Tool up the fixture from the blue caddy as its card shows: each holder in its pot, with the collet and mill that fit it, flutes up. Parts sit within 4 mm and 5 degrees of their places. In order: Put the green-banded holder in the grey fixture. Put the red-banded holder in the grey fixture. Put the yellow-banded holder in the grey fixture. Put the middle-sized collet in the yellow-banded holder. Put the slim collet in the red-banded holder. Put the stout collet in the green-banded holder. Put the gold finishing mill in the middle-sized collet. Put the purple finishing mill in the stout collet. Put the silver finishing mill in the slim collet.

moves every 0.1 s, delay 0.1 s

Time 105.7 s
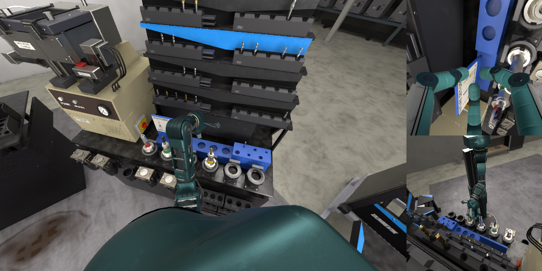C552 R492633364500587549436538433020t500482652i516509652m484509652e486641282 E465552

R556507499507510497500
R556507500499510498500
R556509502492510499500
R556512504487509500500
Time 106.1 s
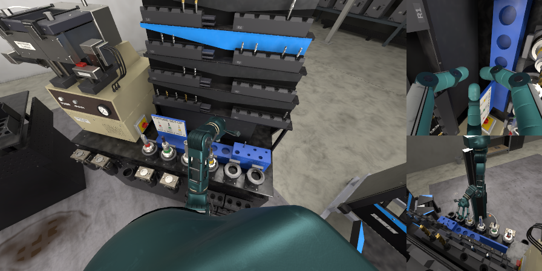C552 R516635364511581557429547447021t500481653i516509652m484509652e493644275 E465552

R555515504484508502500
R554518505483507503500
R552520506483506504500
R546522506483504505500
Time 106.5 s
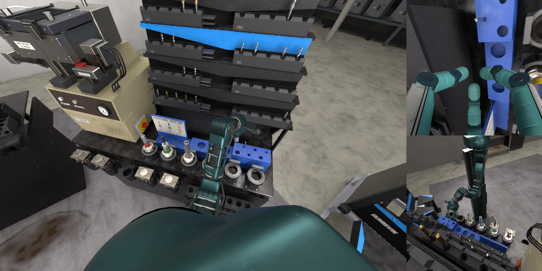C552 R542642365514593534421531447021t500481653i516509652m484509652e506636288 E465552

R539523505483503506500
R529522505484502507500
R519519504485501507500
R510514503488500506500
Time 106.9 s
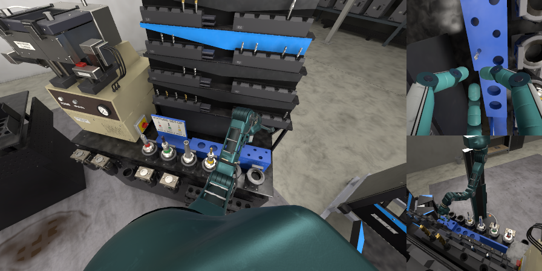C552 R555651366507599513417513445021t500481653i516509652m484509652e514628296 E465552

R504510501492500504500
R500505500496500502500
hold
hold
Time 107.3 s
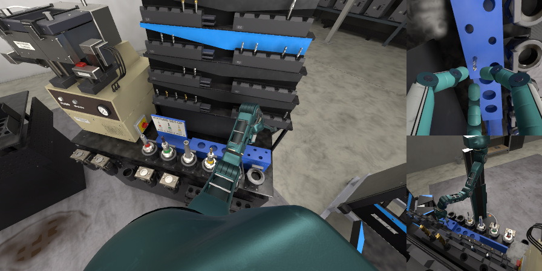C552 R558655366500600500417500445021t500481653i516509652m484509652e518622301 E465552

hold
R500506500
R500512500
R499521500
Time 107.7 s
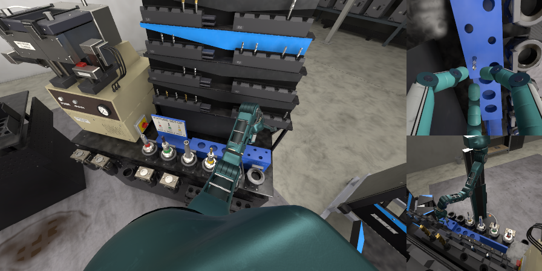C552 R558655367500600500417500445021t500481653i516509652m484509652e518622301 E465552

R499527500t500502500i499499500m501499500
R499528500t500504499i497498499m503498499
R500524500t500502500i499499500m501499500
R500517500t500505500i497498500m503498500
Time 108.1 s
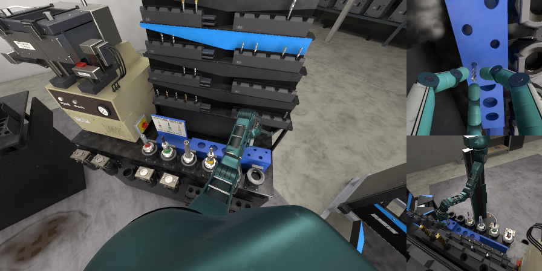C552 R558665366500600500417500445018t500483652i515509652m485509652e517624299 E465552

R500512500
R500506500t500505500i497498500m503498500
Rt500505500i497498500m503498500
Rt500505500i497498500m503498500
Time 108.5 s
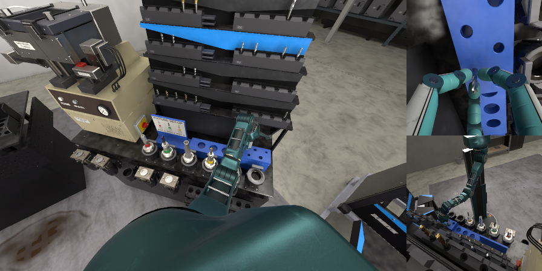C552 R558670367500600500417500445011t500488652i513507652m488507652e516625298 E465552

Rt500505500i497498500m503498500
Rt500501500i496498500m504498500
Rt500503498i496498498m504498498
R500500500t500508495i490495494m510494494
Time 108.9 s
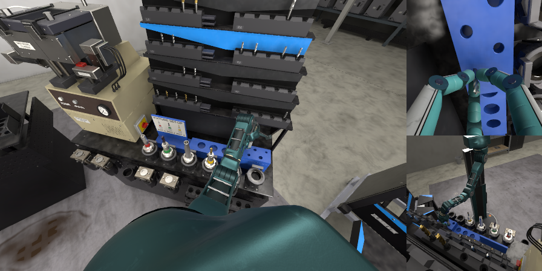C552 R558670367500600500417500445005t500491653i510506653m490506653e516625298 E465552

R500496500t500513493i485491490m515491490
R500490500t500513493i485491490m515491490
R500482500t500512493
R498475500t500511494
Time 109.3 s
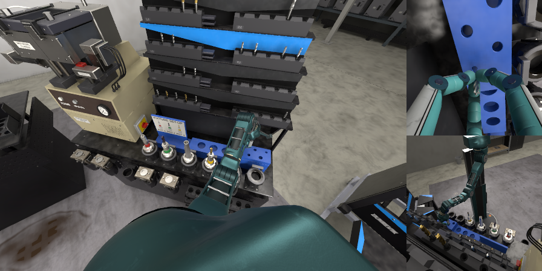C552 R558667366500600500417500445002t500493652i509505652m491505652e516625298 E465552

R489469500500499500500
R477468500
R464470501500498500500
R454473502
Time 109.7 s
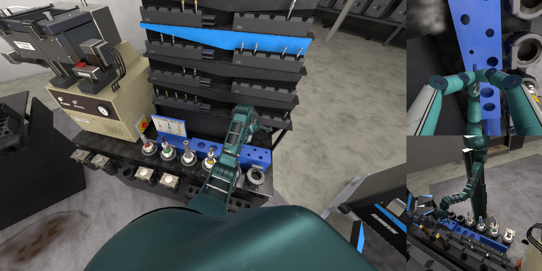C552 R552654367500600501417500444002t500493652i509505652m491505652e515624300 E465552

R449476502499498500500
R447479501499498500500
R446483501499497500500
R446486502499497501500
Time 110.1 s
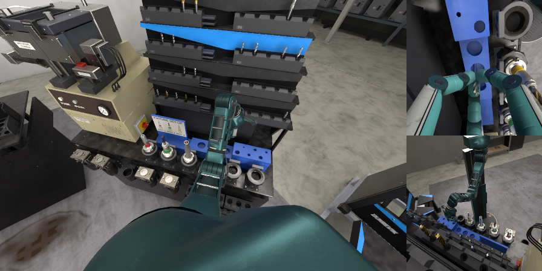C552 R531644367501600501419501441002t500493652i509505652m491505652e506624303 E465552

R445488502500497501500
R445489502500497500500
R444490502499497500500
R444490503
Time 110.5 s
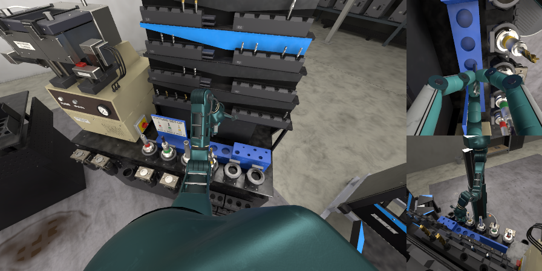C552 R508639368501600501422501438002t500493652i509505652m491505652e494624305 E465552

R444491503500498501500
R445491502500497500500
R445490502500497500500
R445489502500498501500
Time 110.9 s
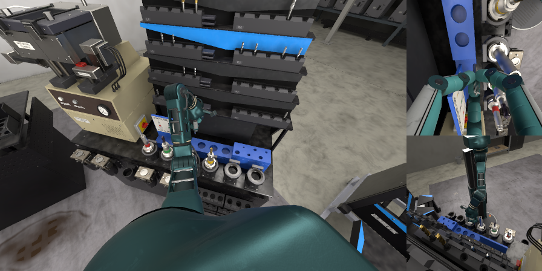C552 R485635369501600500424501435002t500493652i509505652m491505652e481620307 E465552

R445488502500498501500
R445488501500497500500
R445489501
R445490501500498501500
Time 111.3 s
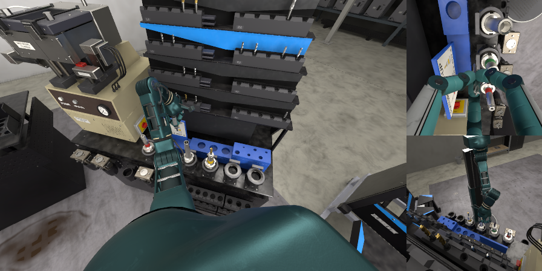C552 R462630370501600500426501432002t500493652i509505652m491505652e468614309 E465552

R445492501
R444496500
R444501500500499500500
R445506499t500510494i485492490m516491489
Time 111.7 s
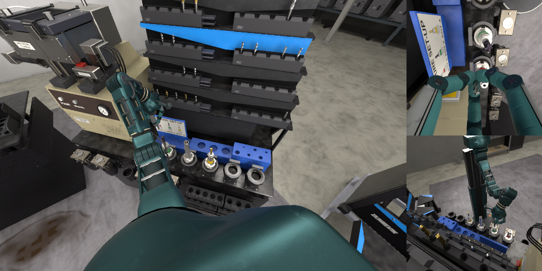C552 R439627370500600500427500431002t500493652i509505652m491505652e455605309 E465552

R451512499
R459516499
R472517499
R482517500
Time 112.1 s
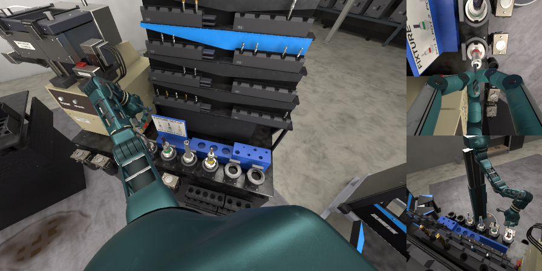C552 R420632370501600500428500431002t500493652i509505651m491505652e445596308 E465552

R491514500
R496510500
hold
hold
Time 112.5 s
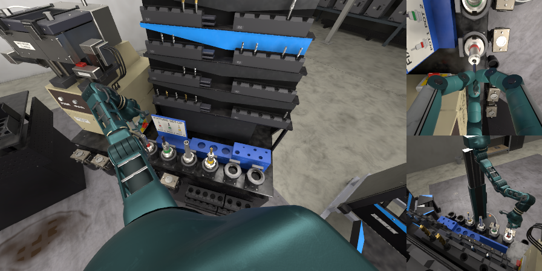C552 R416637370500600500428500431002t500493652i509505651m491505652e442595307 E465552

R501501500
hold
hold
R501504500
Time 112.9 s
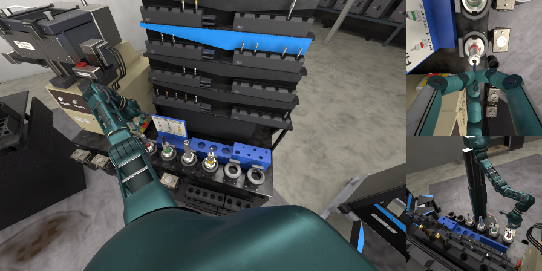C552 R416637370500600500428500431002t500493652i509505651m491505652e442595307 E465552

R501508501
R501510501
R500509500
R500508500
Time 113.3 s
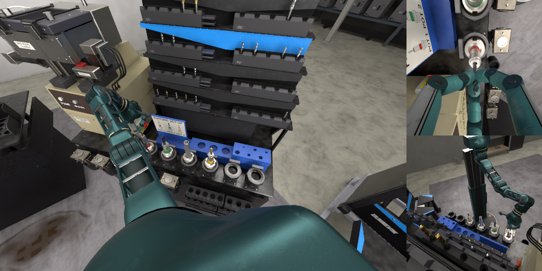C552 R417640370500600500428500431002t500493652i509505651m491505652e443596307 E465552

R500506500
R500505500
R500505500
R500504500
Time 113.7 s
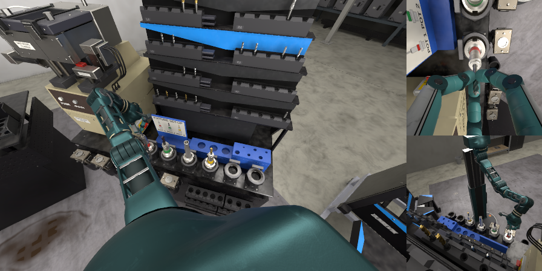C552 R417642370500600500428500431002t500493652i509505651m491505652e443597306 E465552

hold
hold
R500506500
R500511499t500510495i485493491
R500515499
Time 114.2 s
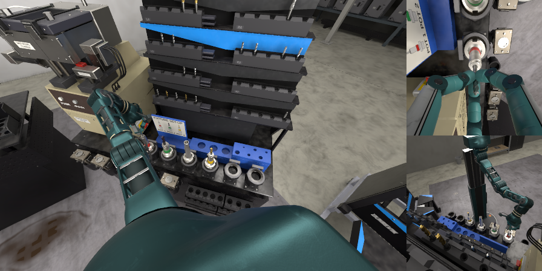C552 R417644370500600500428500431002t500493652i509505651m491505652e443598306 E465552

R500515500
R500513500
R500509500t500508496i489494494m512493493
R500505500t500503499i496498498m504498498
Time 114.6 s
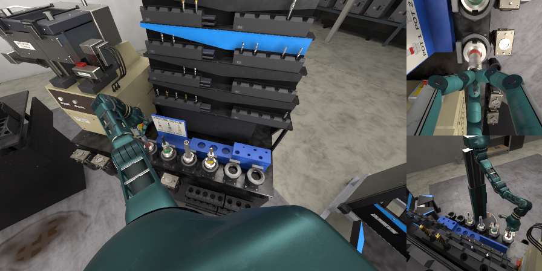C552 R417649370500600500428500431002t500493652i509505651m491505652e443599306 E465552

Rt500499500i501500500m499500500
Rt500499500m499501500
Rt500498500i501501500m499501500
Rt500498500i502501500m498501500
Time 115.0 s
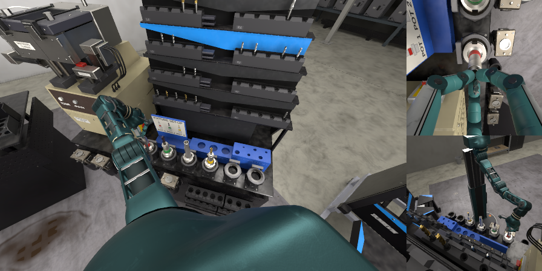C552 R417649370500600500428500431006t500491652i510506652m489506652e443599306 E465552

Rt500492500i505503500m495503500
Ri506503500m495503500
Rt500494500i503502500m497502500
hold
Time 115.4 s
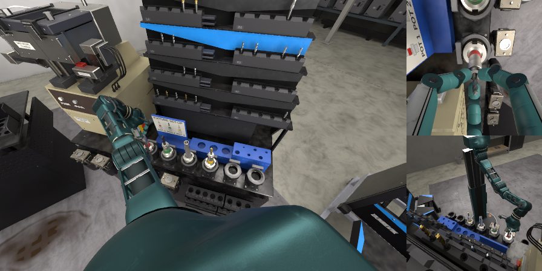C552 R417650370500600500428500431016t500485652i514508652m486508652e443599305 E465552

hold
hold
R500496500
R500490500t500496500i503502500m497502500
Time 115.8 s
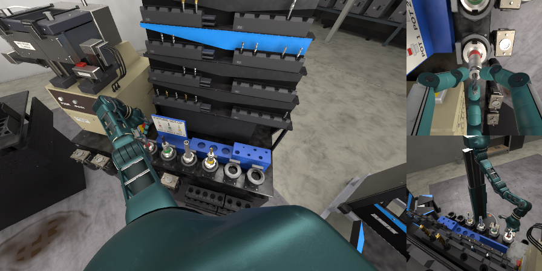C552 R417650370500600500428500431019t500483652i515509652m484509652e443599306 E465552

R500480500t500491500i508504500m492504500
R500474500t500486500i512507500m488507500
R500476500501501500500t500483500i515509500m485509500
R500483500503501501500t500482500i516509501m484509501
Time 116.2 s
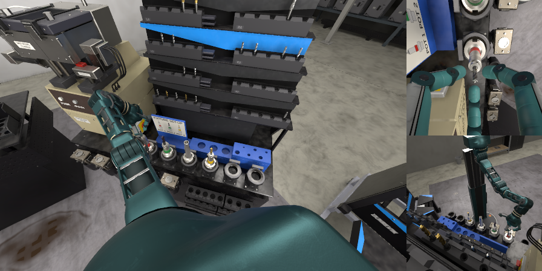C552 R417641370500600500428500431039t500472652i524514652m476514652e443597306 E465552

R499490500506502503500
R499495500510503505500m493504500
R498497500513504506500
R498497500515504507500
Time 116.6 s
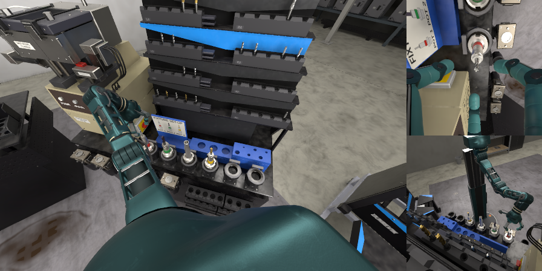C552 R416637371496600509426503433068t500457652i536521653m463521653e444601304 E465552

R499496500515503508500
R500497499515503509500
R500497499516503509500
R501497499516502509500
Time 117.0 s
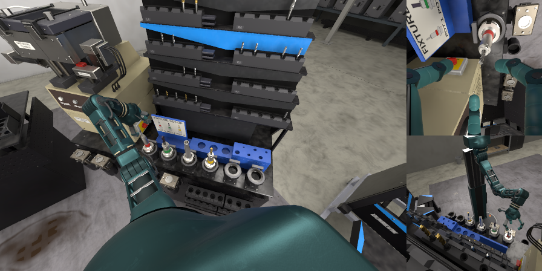C552 R415634371486594530422508438070t500456652i537521653m462522652e446613298 E465552

R502496498516501509500
R502495497515501510500
R502495495515500510500
R503495494515499509500
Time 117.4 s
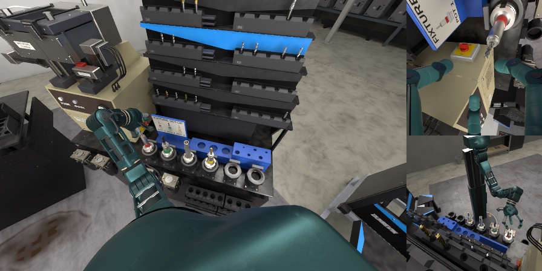C552 R416632371475582551419511442070t500456652i537521653m462522652e451624290 E465552

R505495491515499509500
R507494488513498508500
R511493483510497505500
R514493479506496502500
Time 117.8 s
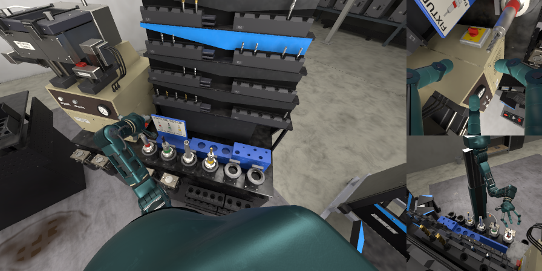C552 R417629368464566566419513443070t500456652i537521653m462522652e458634281 E465552

R514495478503496499500
R513496480500497497500
R510498484499498496500
R507500488499498497500
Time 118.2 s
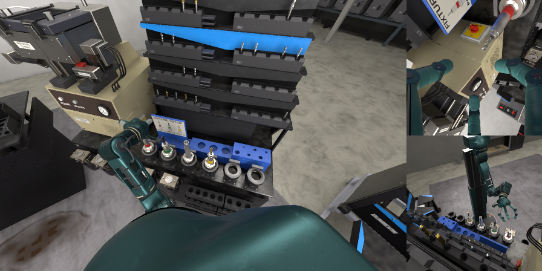C552 R423626359461562568422516440070t500456652i537521653m462522652e463639275 E465552

R505501492
R503500495499499499500
hold
R500501500500500499500
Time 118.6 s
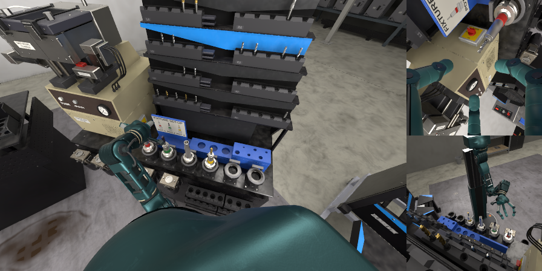C552 R425625355461564566423518438070t500456652i537521653m462522652e464640273 E465552

hold
R500501500
hold
hold
